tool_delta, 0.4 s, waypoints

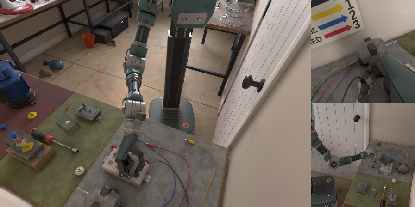R -51 599 220, 49 60 -63, -80 4 -59, 0, tips 14 36 105, 19 58 108, 7 45 62, -10 44 56, -22 42 51. Base. Camera 655, 1 74 67, 100 -2 0

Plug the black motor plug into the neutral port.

R498500502500500500499t504518488i504482487m500500500r500500500l500500500
